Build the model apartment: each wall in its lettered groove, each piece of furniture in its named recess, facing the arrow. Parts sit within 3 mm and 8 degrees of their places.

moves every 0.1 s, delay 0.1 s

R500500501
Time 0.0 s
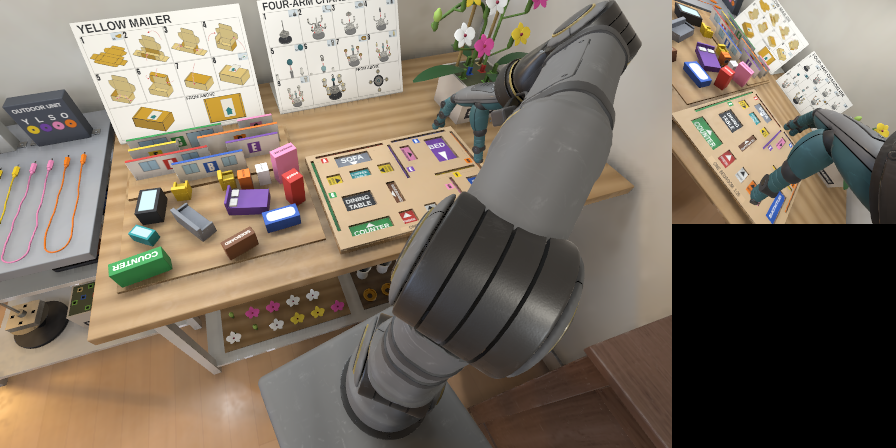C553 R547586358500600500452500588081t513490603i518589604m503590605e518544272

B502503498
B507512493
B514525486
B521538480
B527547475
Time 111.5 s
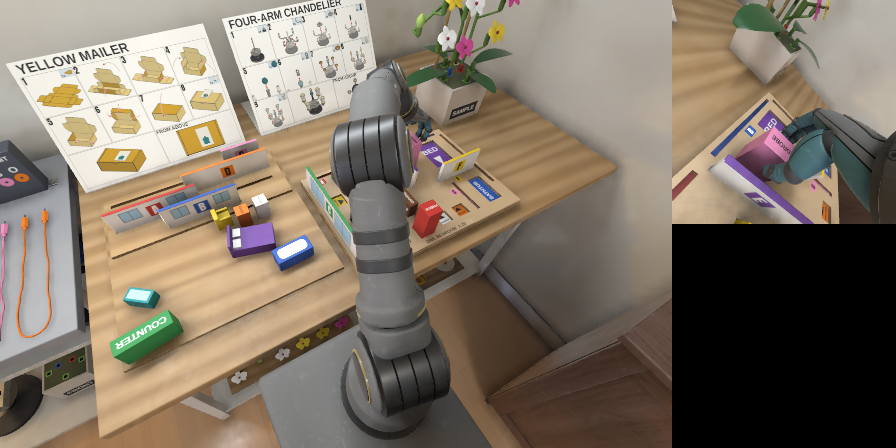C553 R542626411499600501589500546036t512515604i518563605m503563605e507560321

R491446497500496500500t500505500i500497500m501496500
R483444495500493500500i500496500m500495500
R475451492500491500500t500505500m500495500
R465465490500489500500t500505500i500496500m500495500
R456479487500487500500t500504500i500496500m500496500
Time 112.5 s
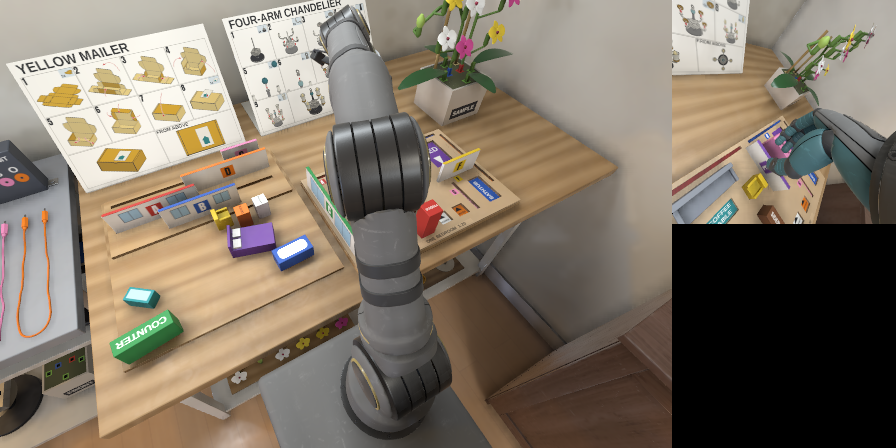C553 R513600402499600501570500572019t513524605i518556605m503555605e505548303

R437500481499480500500t500501500i500498500m500499500
R437500481500480500500t500502500
R436500481500480500500t499497501i500501501m500502501
R436500481500480500500m500501500
R436500481499480500500
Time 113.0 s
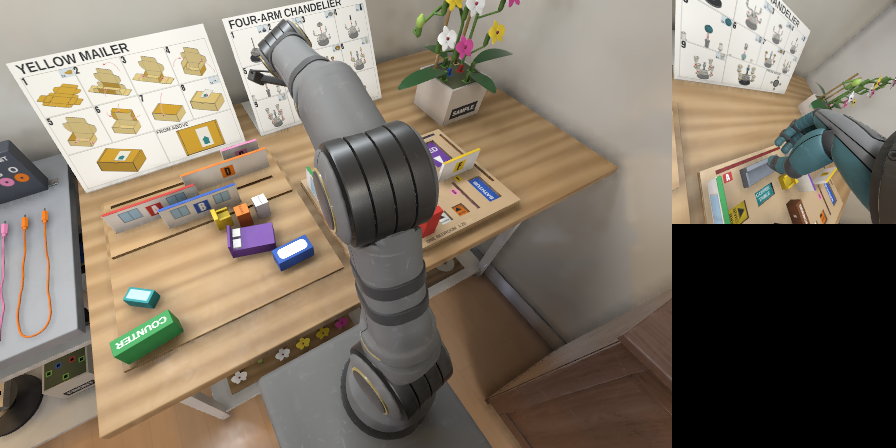C553 R484600393500600501545499590015t513526604i518554605m503554605e504545295

R437500481499480500500t500499500
R437500481499480501500
R437500482500480501500
R436500482500480501500
R436500481500480500500
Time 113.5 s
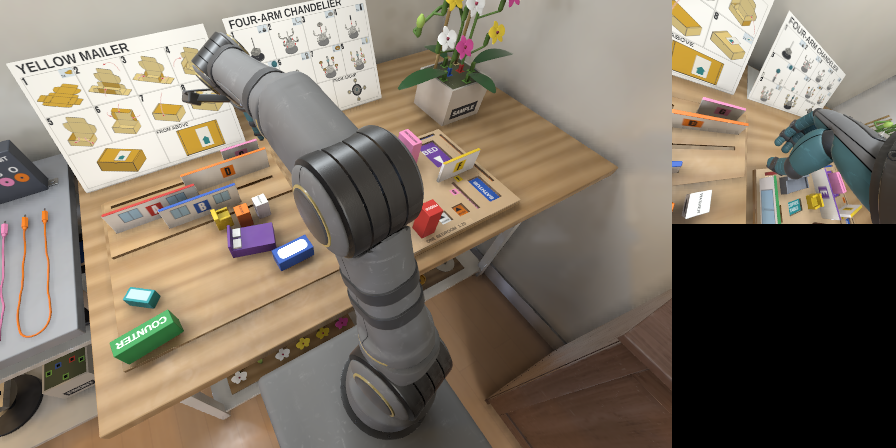C553 R459600385500600500518500598017t513524604i518554606m503554605e500546294

R437500481500480500500
R437500481500480500500
R437501481500480500500
R437503481500480501500
R438507482500481501500
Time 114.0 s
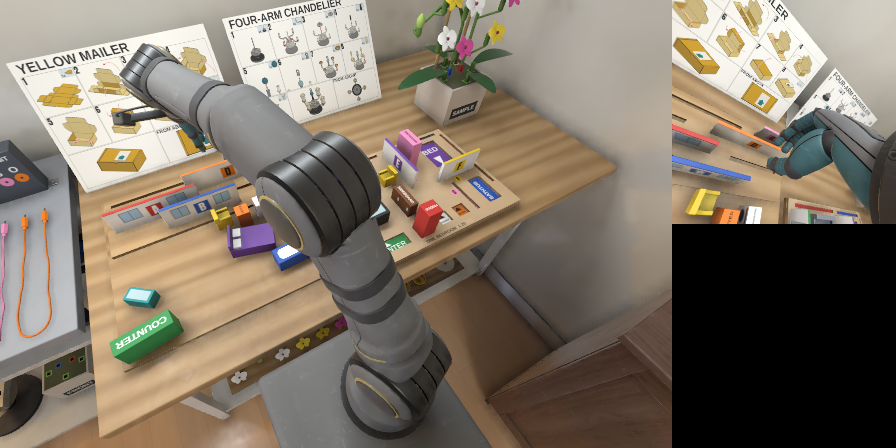C553 R427600376501600500484500599017t513524604i518554606m503554605e491550297

R442513483500482501500
R447520484500485500500
R455528486500488500500
R463535489500490501500
R474543493500493501500
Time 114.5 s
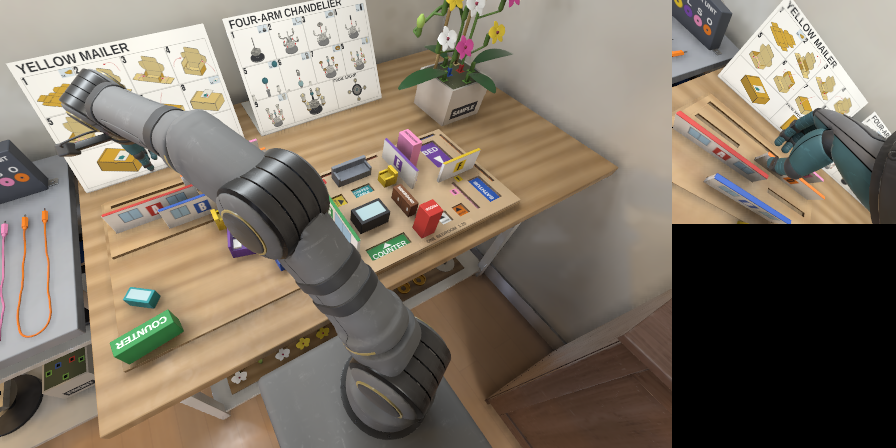C553 R404605368501600500461500592017t513524604i518554606m503554605e480559301

R483544496500495501500
R492538498
R497526499
R500513500
hold
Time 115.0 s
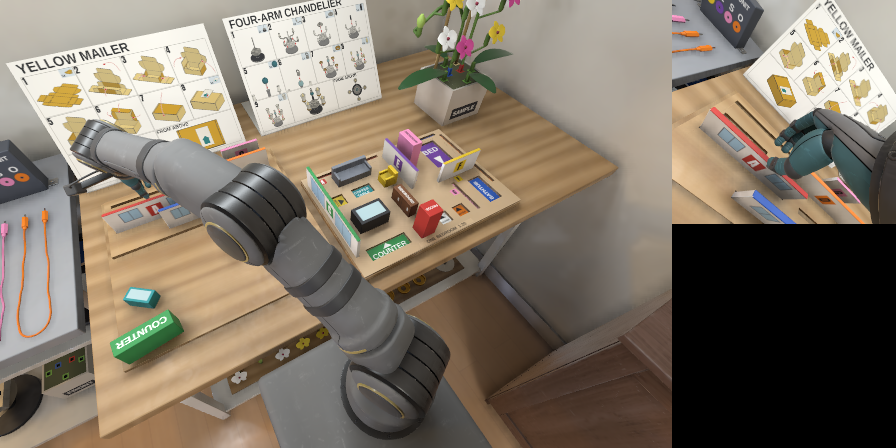C553 R394624366500600500453500588017t513524604i518554606m503554605e475564302

hold
hold
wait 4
R501507500
R500515499t500502500i500496500m500498500
R500520499t500504500i500494500m500496500
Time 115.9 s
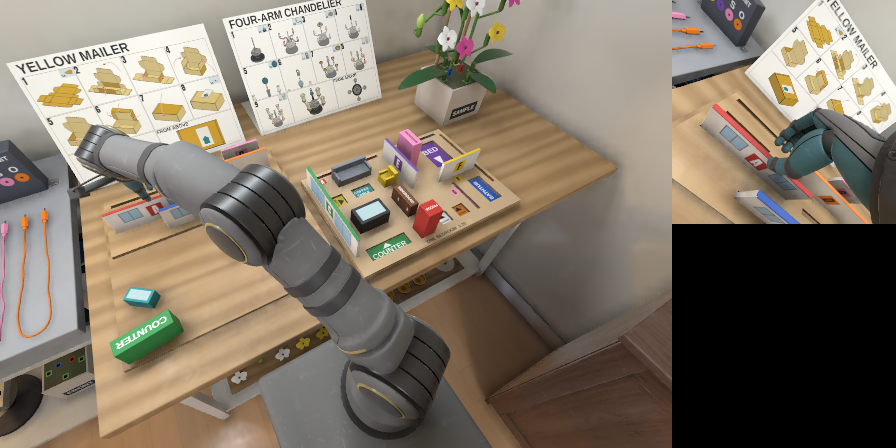C553 R394625366500600500453500588017t513524604i518554606m503554605e474565303

R500517500500499500500t500504500i500494500m500496500
R501510501t500504500i500494499m500495500
R501504501t500504500i500494499m500495500
Rt500504500i500494500m500495500
Rt500499500i499500500m500495500
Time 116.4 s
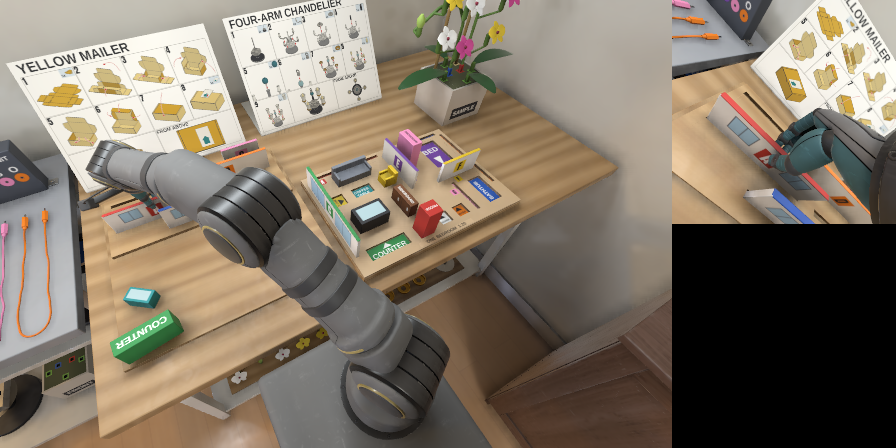C553 R394632365500600500452500588006t513529605i518547605m503548605e473566303

Rt500502499i499498499m500499500
Rt501507498i499496498m500500499
hold
R501499500m500499499
R501493500t500506499
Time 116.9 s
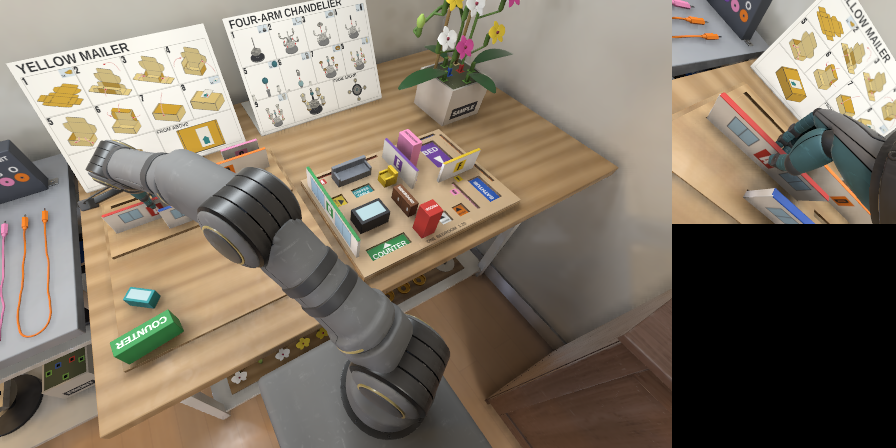C553 R394632365500600500452500588005t513529604i517546606m503547605e473566303

R501484500
R502467501
R503453502
R508443503
R513442504
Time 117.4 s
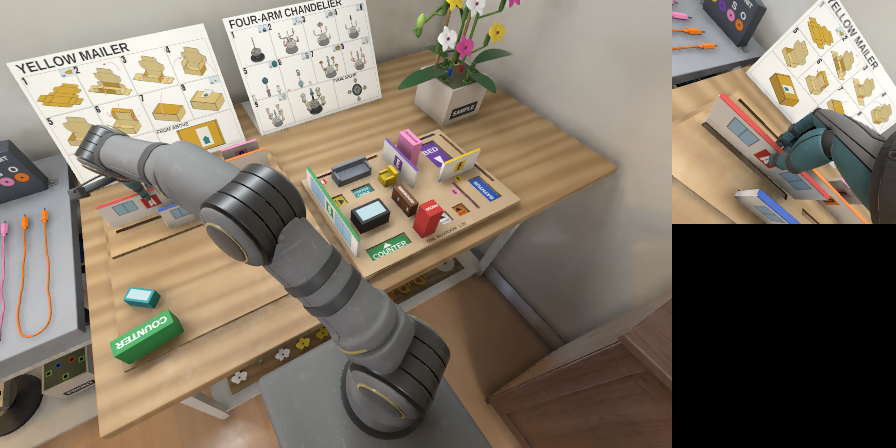C553 R394623366500600500452500588005t513529605i517546606m503547605e475564302

R521445508
R527450510
R535458513
R541466515500500499500
R549475519
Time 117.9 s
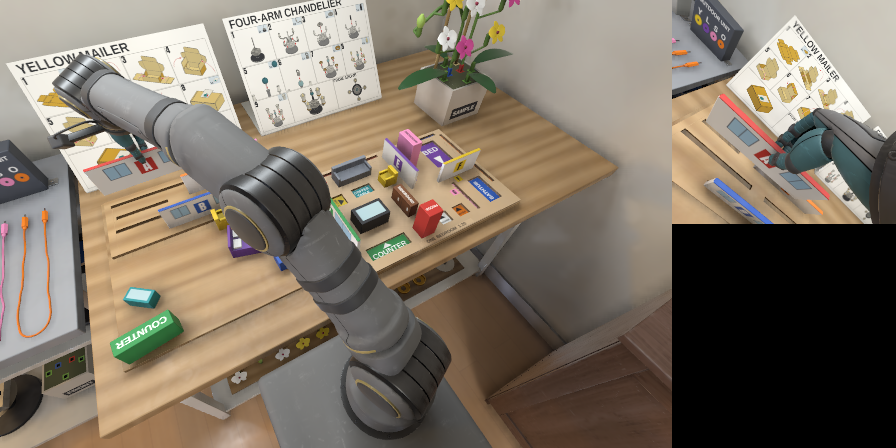C553 R403599369500600500452500588005t513529605i517546606m503547605e482557302

R554482520
R559490522
R561495522501500499500
R562498523
R562499523
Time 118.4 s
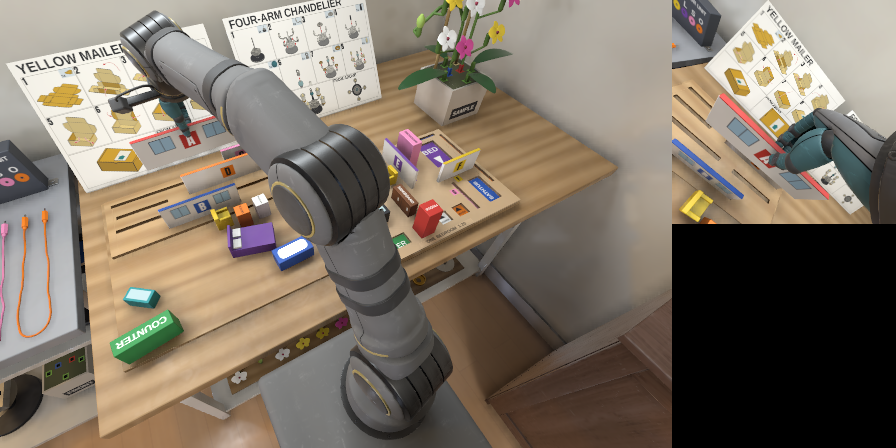C553 R427592378501600501452500588005t513529605i517546606m503547605e496549299

R563499523
R563500523
R562500523
R562500524500500499500
R562500524
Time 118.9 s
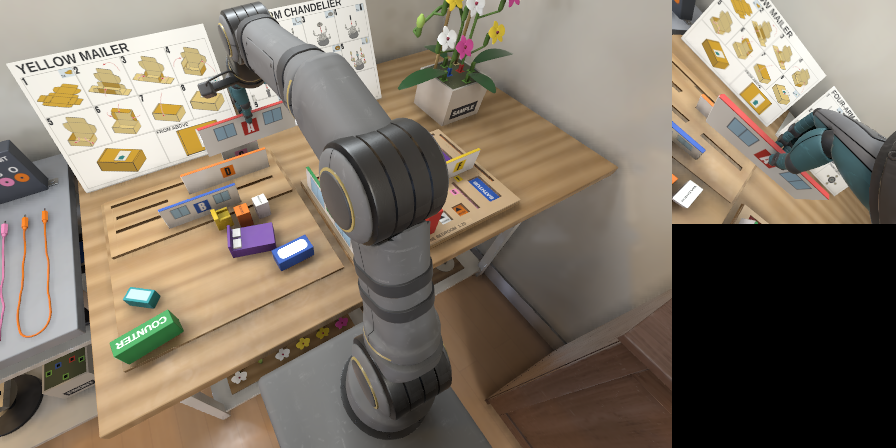C553 R454592388501600501452499588005t513529605i517546606m503547605e506545296

R563500523
R562500523501500499500
R561500523
R555503521
R549509518
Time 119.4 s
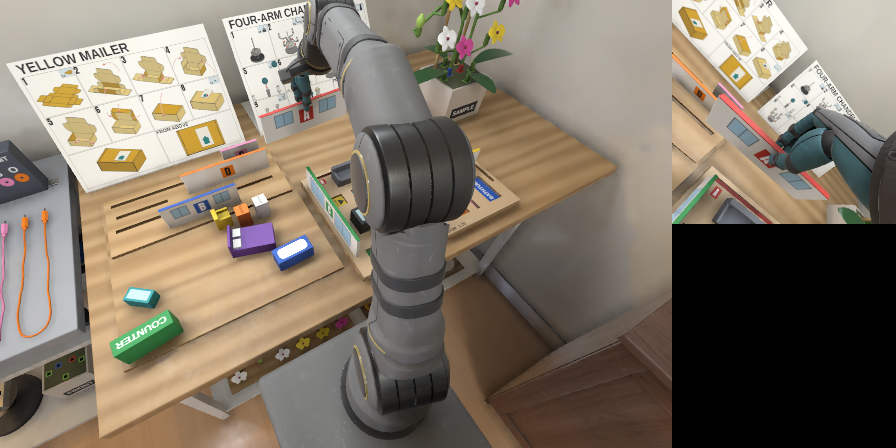C553 R482592398502600502452499588005t513529605i517546606m503547605e512545299

R539522514
R532536512
R523551509
R516559507500500499500
R509559503t499505498
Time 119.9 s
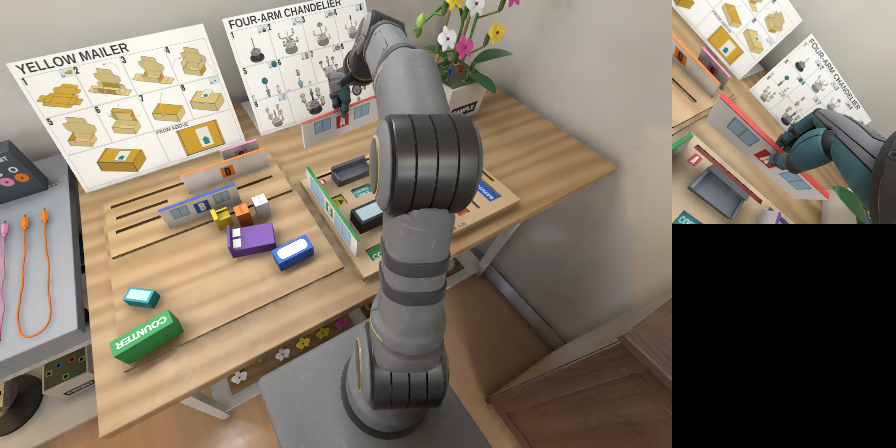C553 R500603405502600502452499588005t513529605i517546606m503547605e516548304

R504552502
R502539500501500500500
R500527500
R500514500
hold
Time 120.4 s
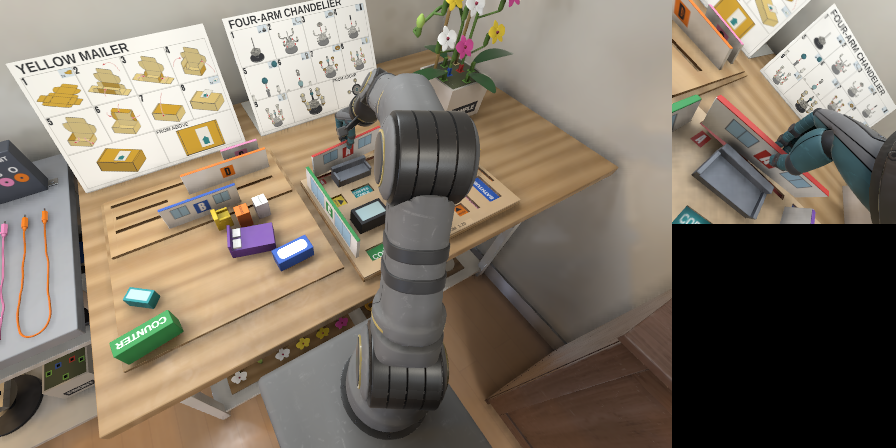C553 R502624405503600503452499588005t512529605i517546606m503547605e518550309

hold
hold
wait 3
R499500500
hold
hold
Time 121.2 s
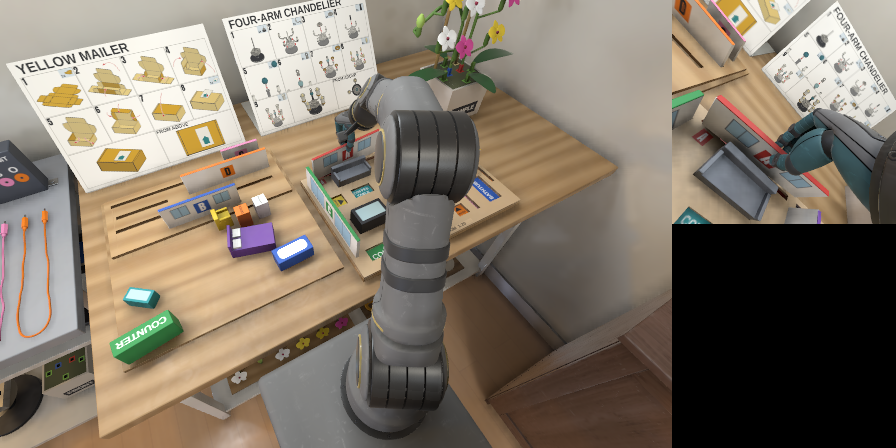C553 R502626405503600503452499588005t512529604i517546606m503547605e518551310

hold
R499501500499503500500
R498502500499507499500t501506499
hold
hold
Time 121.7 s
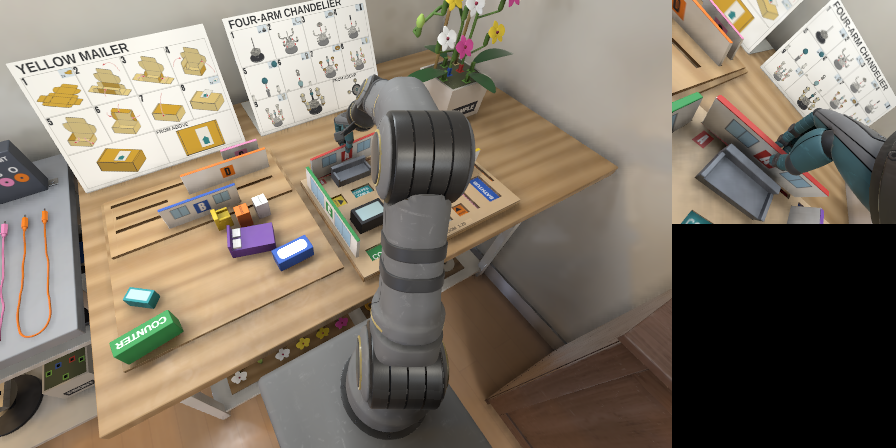C553 R501627405504600502456500590005t512529605i517546606m503547605e517551310

R501499500
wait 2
R500500500
R500501500499500500500
R500503500
R500504500
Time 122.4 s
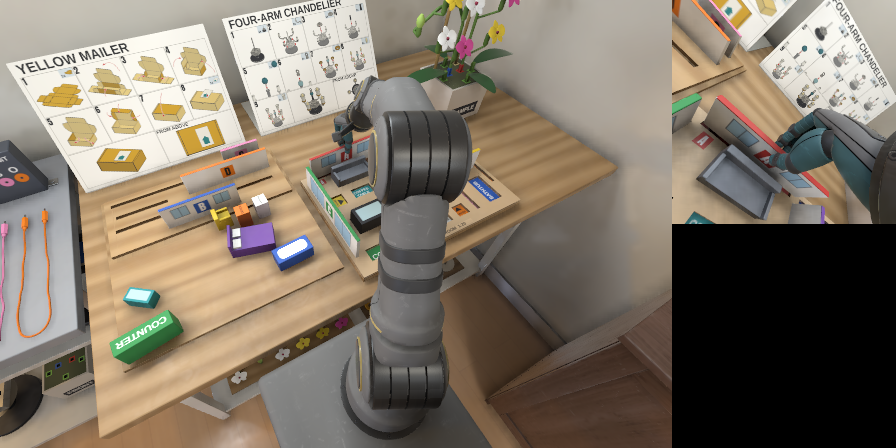C553 R501627405504600502457500590005t512529605i517546606m503547605e516550309

R499504500
R498504500
R498503500499500501500
R500504500498500502500
R501504501
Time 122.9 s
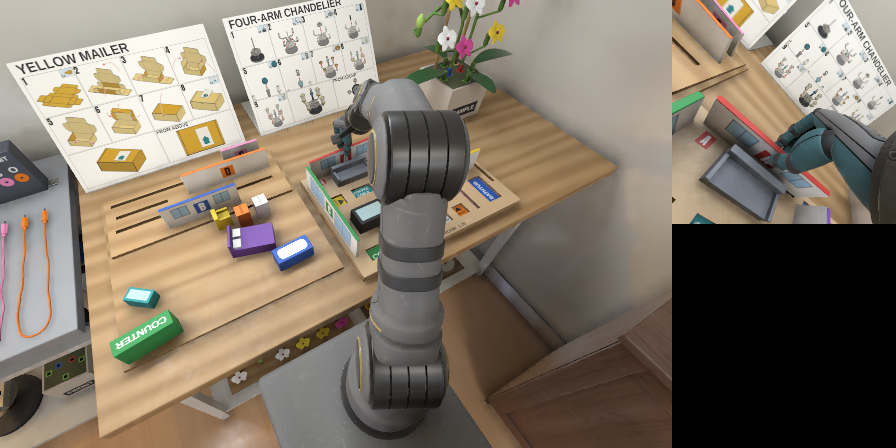C553 R501629405504600501457501590005t512529605i517546606m503547605e516551310

R502505501499500502500
R502504501499500502500
hold
hold
hold
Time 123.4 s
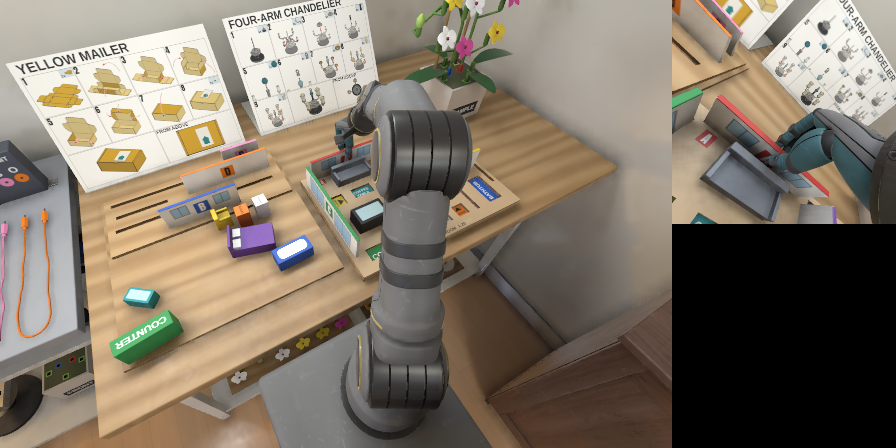C553 R502630405501600499457501590005t512529605i517546606m503547605e517552312

Rt501503499i500498499m500499500
R500499500t501500500i500499500m500499500
Rt500499500i500501500m500501500
Rt500498500i500502500m500502500
Rt500498500i500503500m500503500
Rt500497500i500503500m500503500
Rt500496500i500506500m500505500
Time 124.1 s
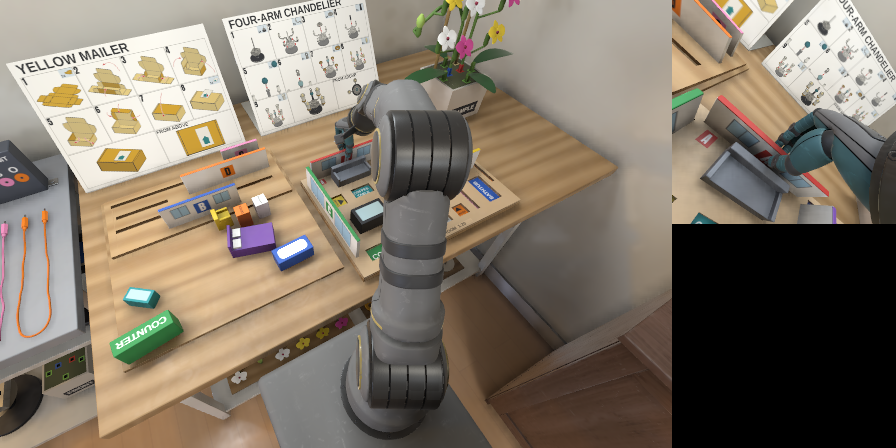C553 R502630405501600499457502590010t512527605i517549606m503550606e517552312

Rt501498500
hold
R500499500
R499492500
R497484498
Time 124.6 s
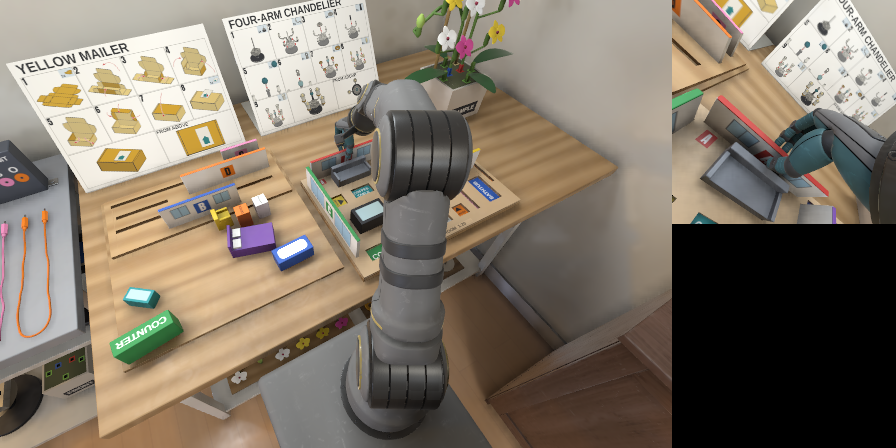C553 R502630405501600499457502590017t512524605i517554606m503554606e517552312

R489476490500499500500
R478474481500497500500
R467478470500495500500t500494500i500506500m501506500
R459484463500492500500t500489500i500512500m501512500
R455490459500489500500t500484500i500516500m500515500
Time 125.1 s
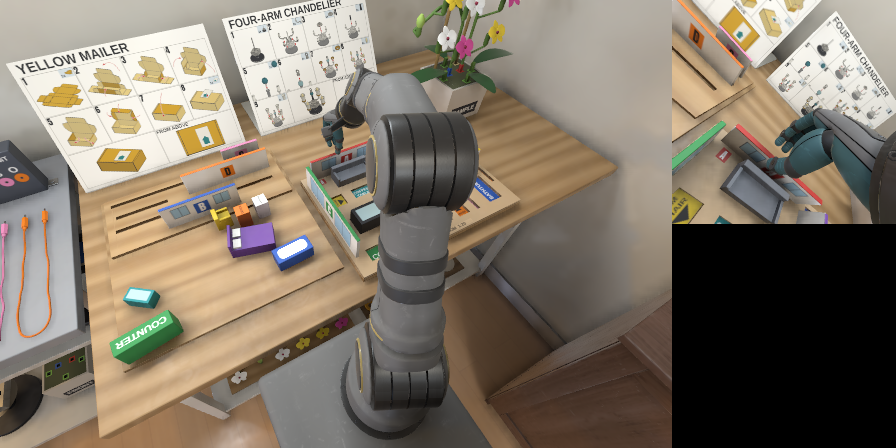C553 R493621398501600499454501589022t513522605i517557606m503557606e515548304

R454494457500487500500t500482500i500517500m500516500
R453497457500486500500t500487499m500512499
R453499457500485501500
R453499458499484501500i500502499
R454500458499484500500m500501500
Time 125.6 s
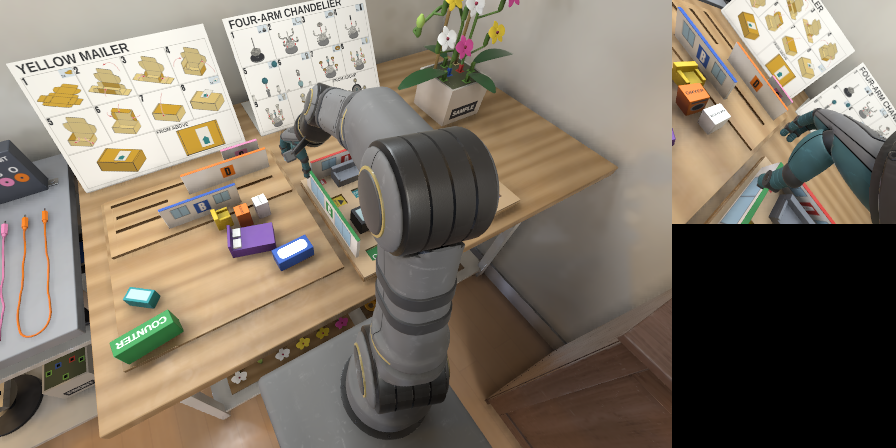C553 R472619379501600500437500577060t512503604i518576606m504576605e513543292

R454500458499485500500
R454500458500485500500
R453499458500485501500
R453500457500484501500
R453500457500484501500
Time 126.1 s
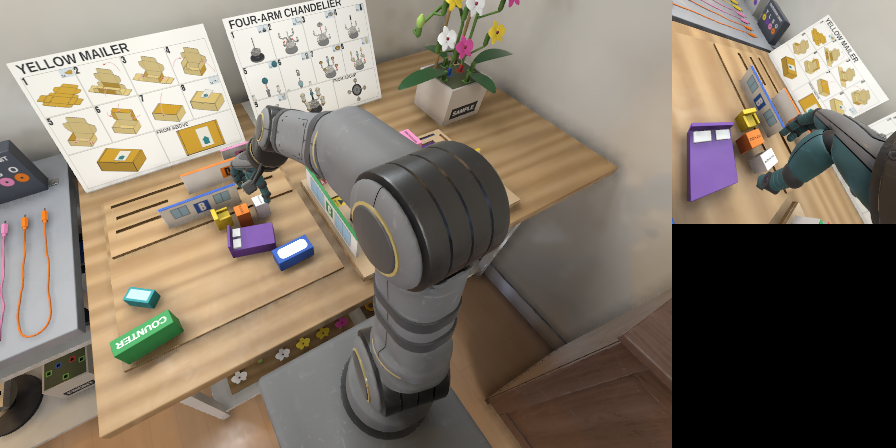C553 R454619361501600500422501562061t512502604i518576605m504576605e512542285

R454500458499485500500
R454500458499485500500
R454500458499485500500
R453500458500485501500
R453500458500485501500
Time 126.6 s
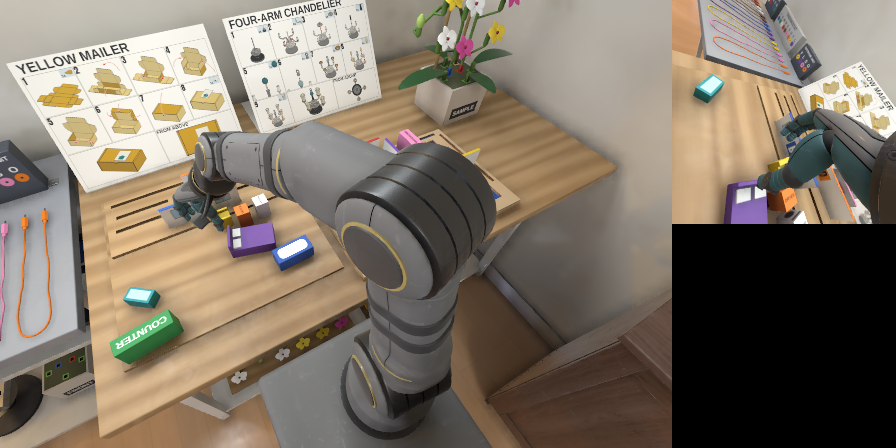C553 R433619342501600500409501542061t512502604i518576605m504576605e510542284

R454503458500485501500
R454507459500485501500
R457513461500487500500
R460519464500489500500
R468526471500493500500
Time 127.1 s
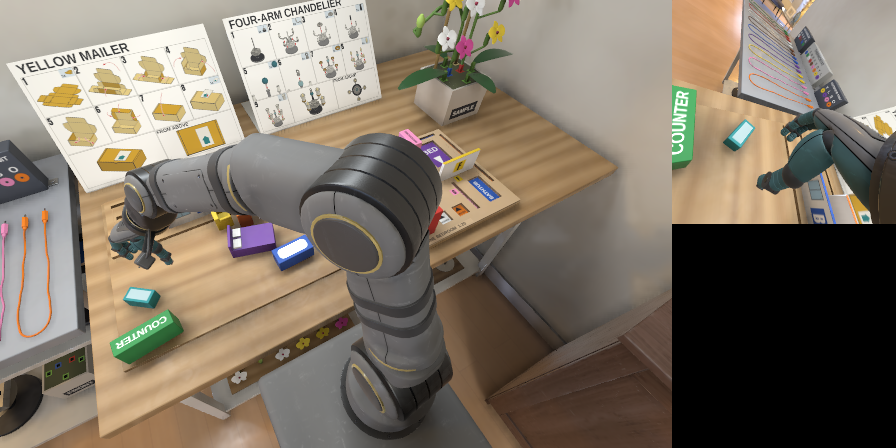C553 R410622322501600501402500518061t512502604i518576605m504576605e503544288

R476532479499495501500
R486531488
R494524495
R498514498
hold
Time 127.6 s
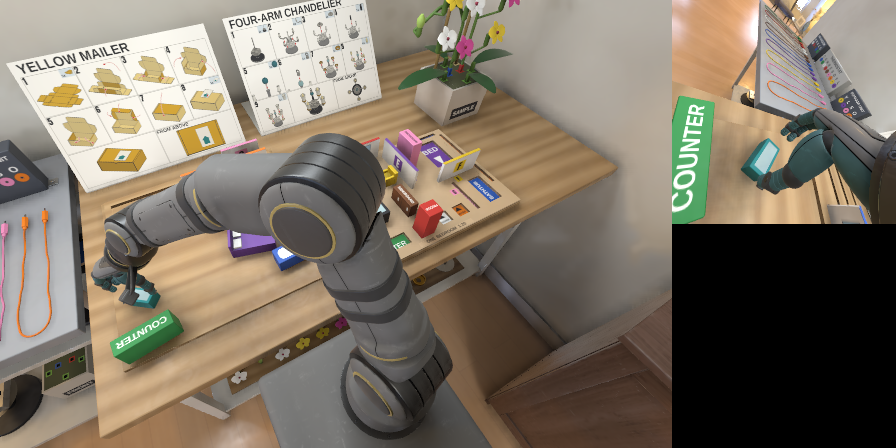C553 R402634314500600500401500513061t512502604i518576605m504576605e494548294

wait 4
R501499501
R502499502
hold
hold
hold
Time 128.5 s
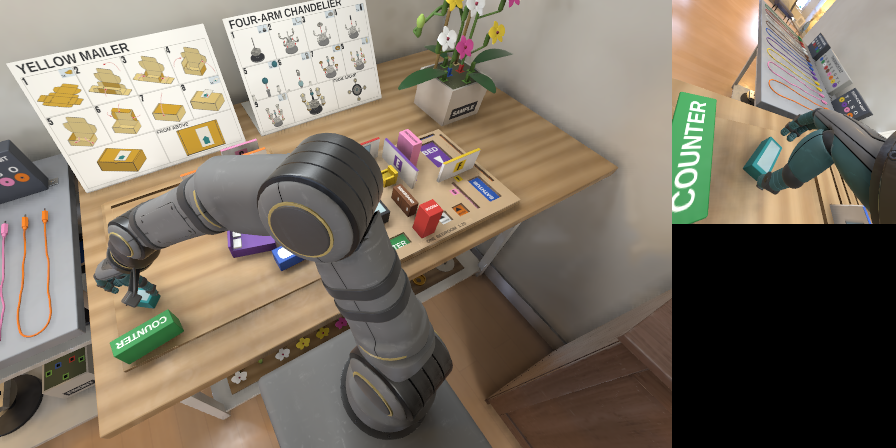C553 R402635314500600500401500513061t512502604i518576605m504576605e493548295

R500508499
R499516498t500504500i500496500m500497500
R499520498t500506500i500494500m500495500
R500517500t500506500i500494500m500495500
R501510501t500506500i500494500m500495500
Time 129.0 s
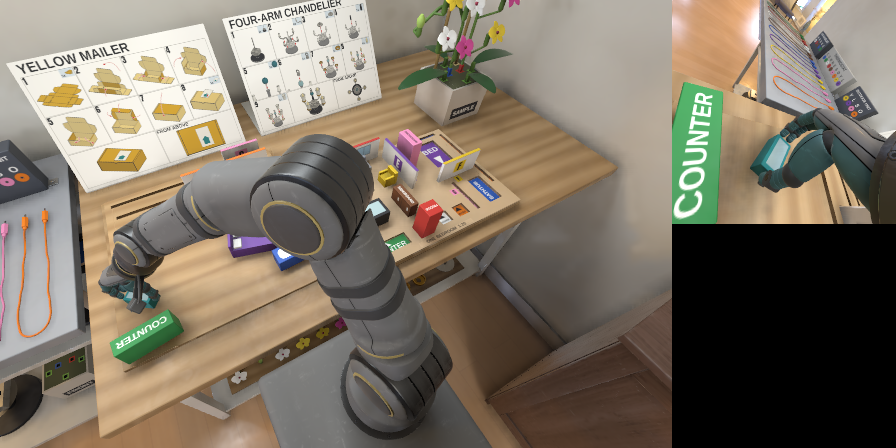C553 R402639313500600500401500512056t513505604i518573605m504574605e492549296

Rt500505500i500494500m500495500
Rt500500501i500499500m500495500
Rt500503500i500498500m499500500
Rt501510500i500495500m500499500
R500498501t501516499i500492500m500498500
R500490501t501516498i500491499m500496499
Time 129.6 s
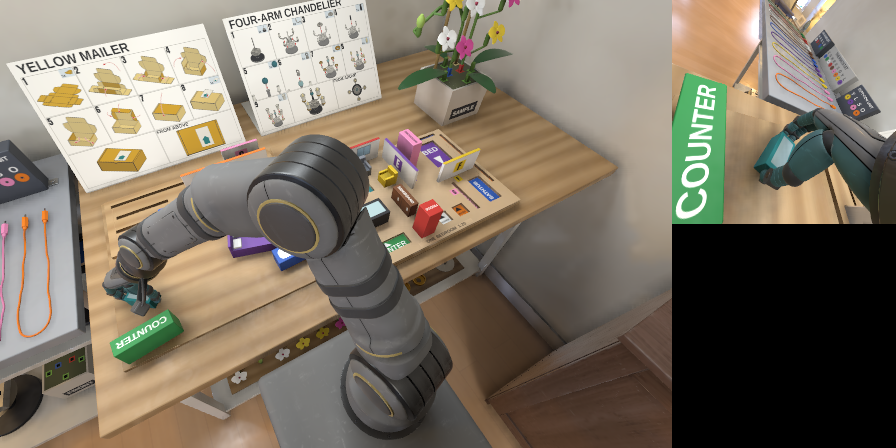C553 R402642313500600500401500513048t513508605i518569605m503570605e491550297

R501478501i500490499
R506464504501499501500m500495499
R513455508
R522454514501497500500
R529459519500496500500
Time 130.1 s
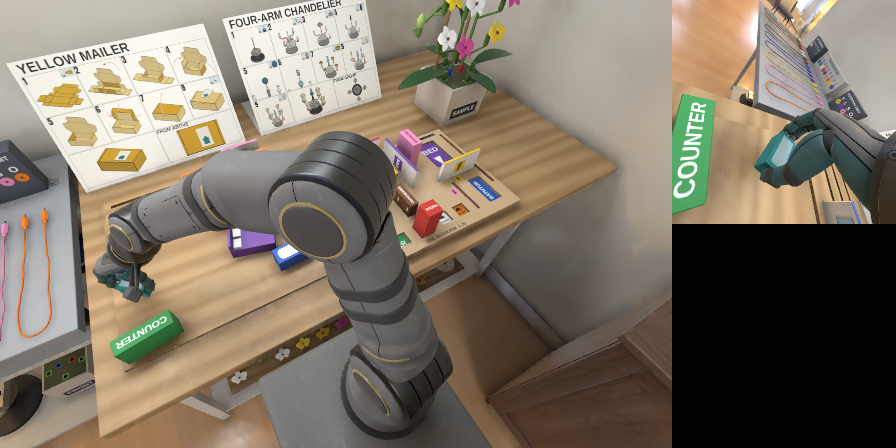C553 R404631315499600501401499512047t513510604i518569605m503570605e496547294

R537468524501494500500
R544476528501492501500
R550484531501491501500
R553490534501491501500
R554495535501491501500
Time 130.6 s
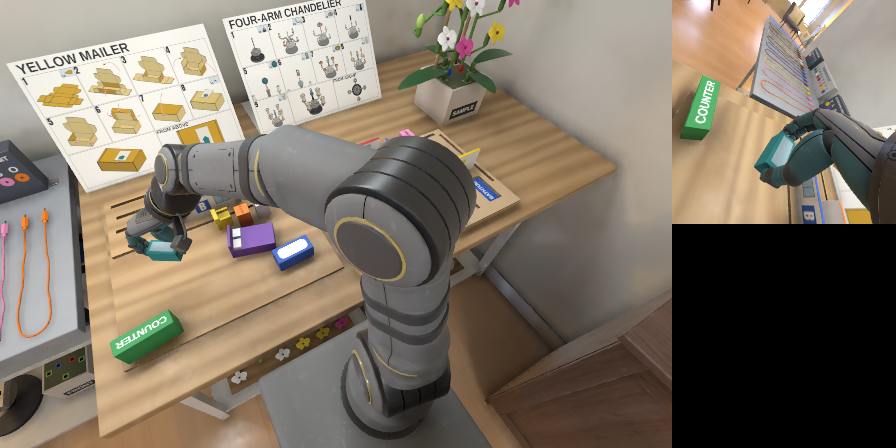C553 R420617325498600502400498503047t513510604i518569605m503570605e508542286

R554498536502491501500
R554500535501491500500
R554500535502491500500
R555501535501490500500
R555500535501490501500
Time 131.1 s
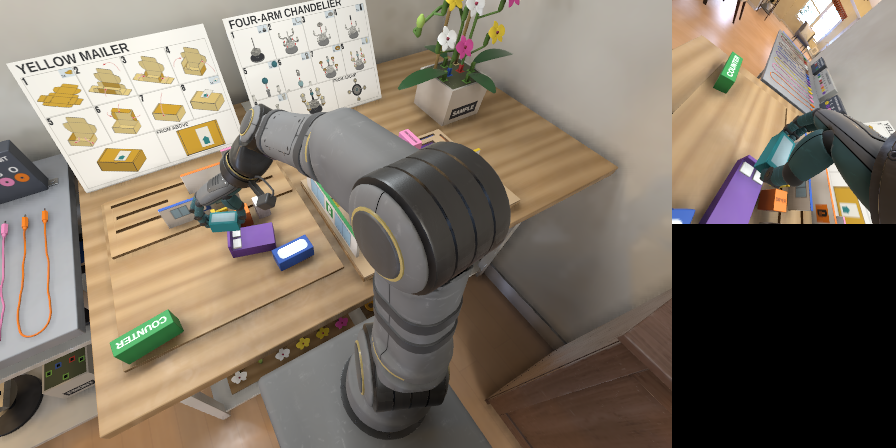C553 R446616342496600504401497488047t513510604i518569605m503570605e512542284

R555500535501491501500
R554500536502491501500
R554501535502491501500
R554501535501491501500
R554500535501491501500
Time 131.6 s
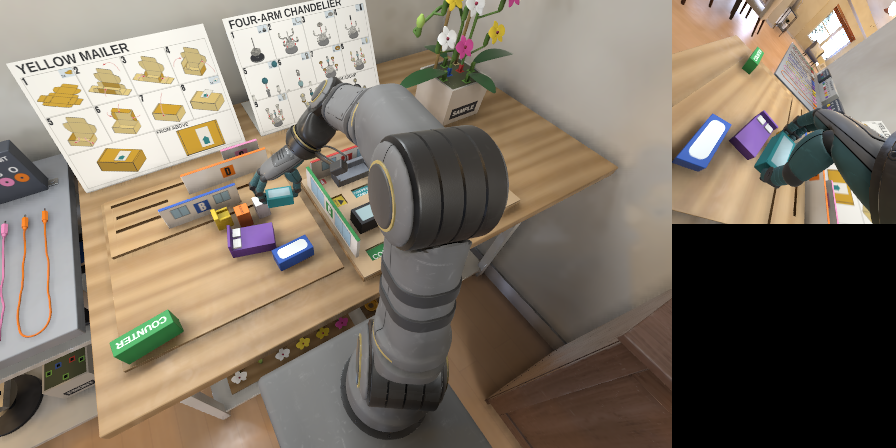C553 R470616358493600506404495473047t513510604i518569605m503570605e515543293

R554500535501491501500
R554502535501491501500e519516534
R554504535501491501500
R553509534501492501500
R550514532501492501500
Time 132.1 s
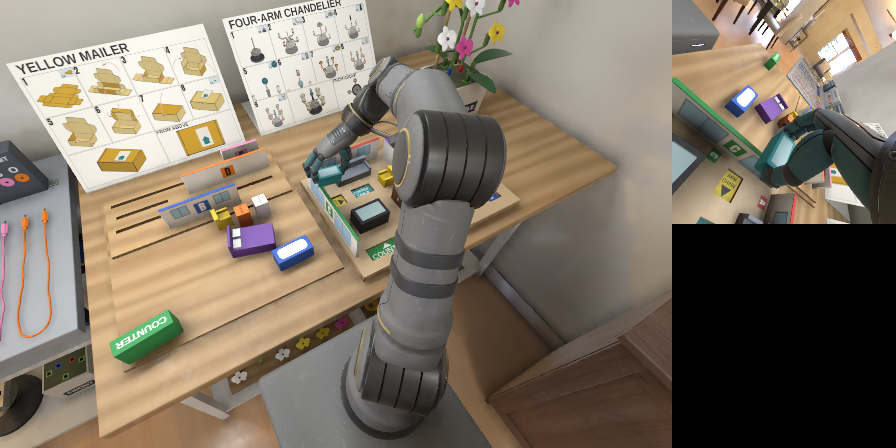C553 R492617371490599506408493461047t513510604i518569605m503570605e522550307

R544522528501494501500
R537529524501495500500
R526535517
R516537511
R508532506
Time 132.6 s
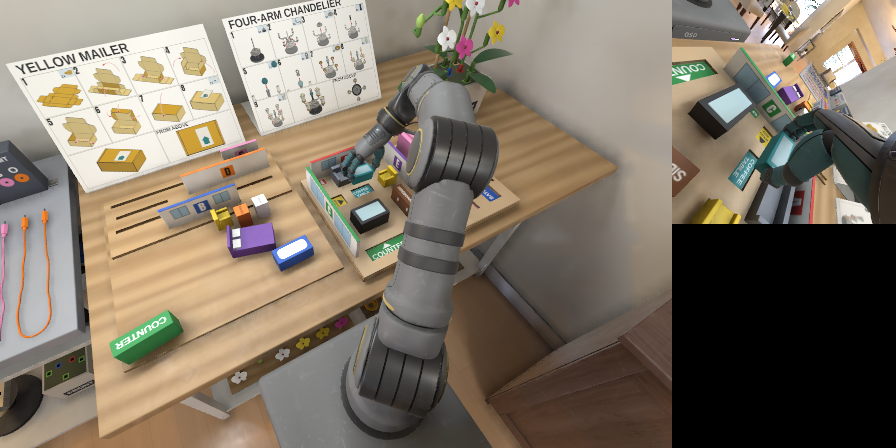C553 R511629384489599506413493452047t513510604i518569605m503570605e530562321

R503524502500500500500
R501513501
R500505500
hold
hold
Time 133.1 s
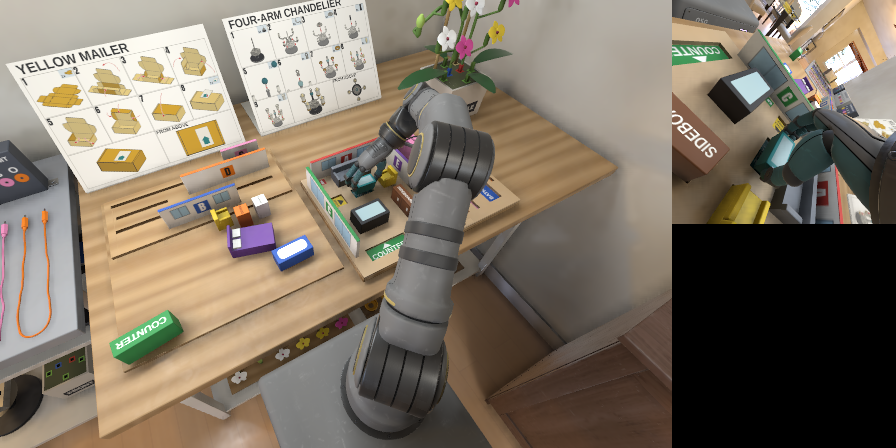C553 R513637385489599506413493452047t513510604i518569605m503570605e531566325

hold
hold
R499500500
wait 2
R499500499
R499501499
R499502498t500514499i499490499m501496500
R500503499
R501503499
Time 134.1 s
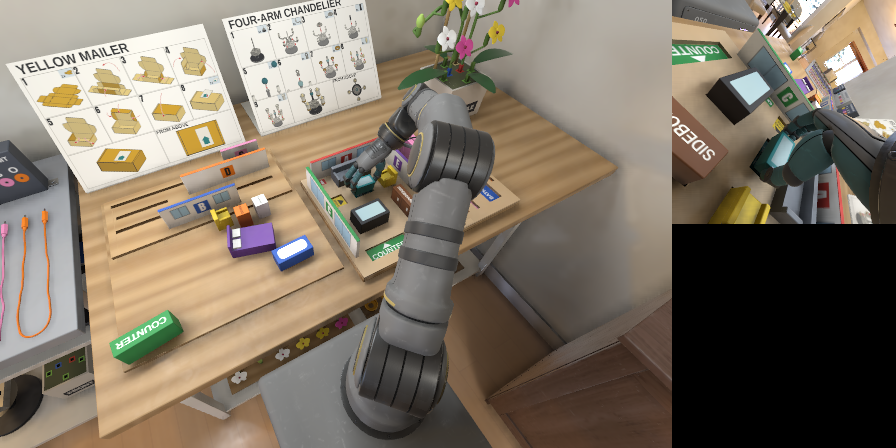C553 R512638384489599506413493452047t513510604i518569605m503570605e531566324

R502503499
R502503500499500499500
R500503501498500497500
R498504502496500494500
R496505502495500491500
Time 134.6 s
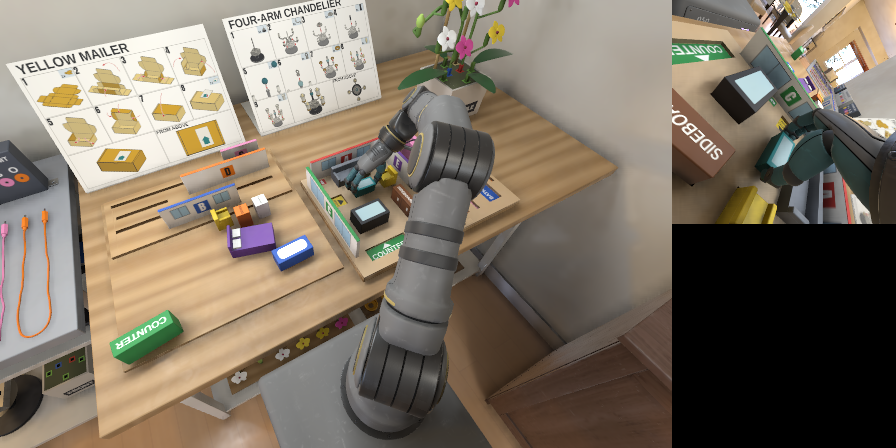C553 R513639384490599505412493452047t512510605i517569605m504570605e531566325

R497505501495500492500
R498503501497500495500
R499501500499500498500
hold
hold
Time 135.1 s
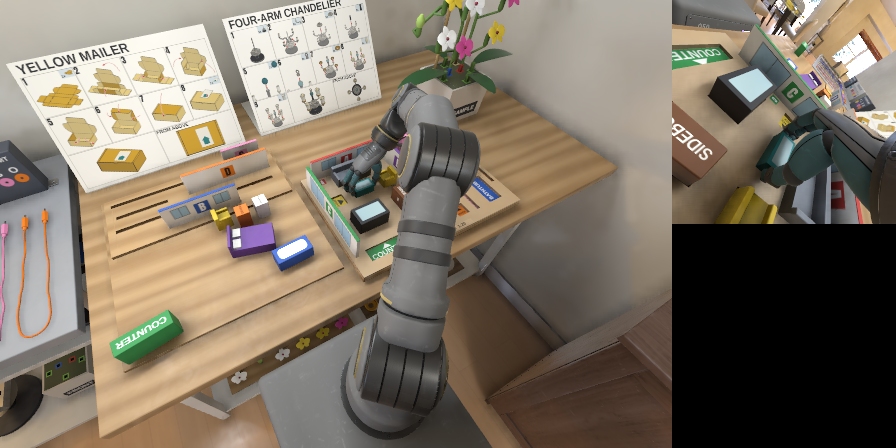C553 R512641385499600499412499452047t512509605i517569605m504570605e528568327

Rt501511499i500493500m500497500
R500500500t500504500i500498500m500499500
Rt500499500i500501500m500501500
Rt500499500i500501500m500501500
Rt500498500i500502500m500502500
Rt500498500i500502500m500503500
Rt500495500i500505500m500505500
Rt500496500i500504500m500503500
R500496500
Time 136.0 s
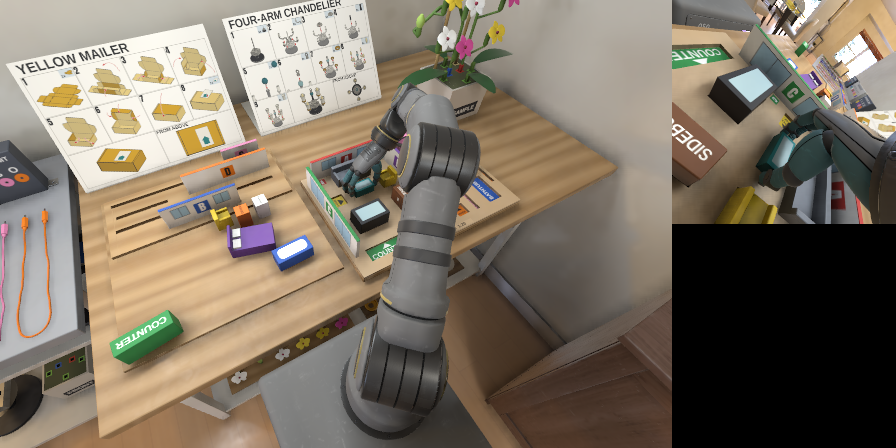C553 R512641384499600499412499452057t512505605i518574605m504575606e528568327

R500488500
R498476499500499500500t500503500i500496500m499496500
R493464494500497500500t500509500i500491500m499495500
R485458488500494500500t501510500i500495500m500495500
R475463477500490500500t500503500i500495500m500495500
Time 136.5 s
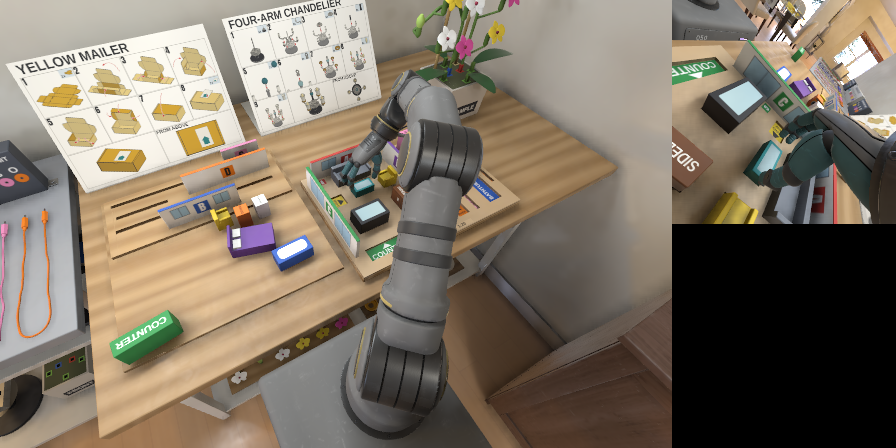C553 R511632383499600500413499451050t512508605i518570605m503571606e528565325

R466474469500486500500t500503500i500497500m500495500
R460487464500482500500m500499500
R458495462499479500500t500499500i500499500m500499500
R457499462499478500500t500500499i500499500m500499500
R457500462500477500500t501506499i500496499m500496499
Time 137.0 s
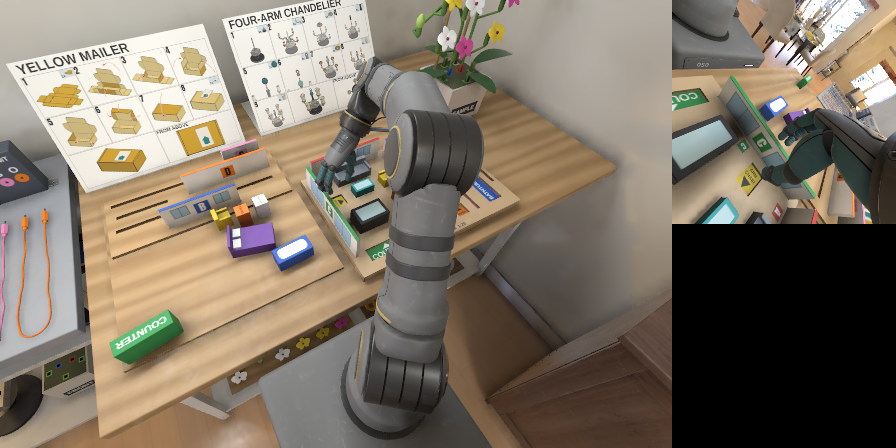C553 R495623369499600500428499431043t512511605i518566605m503567606e522555316

R458500463500477500500t500502500i500499500m500498500
R458500463500477500500
R458500463499478500500
R458500462499478500500
R458499462500478500500
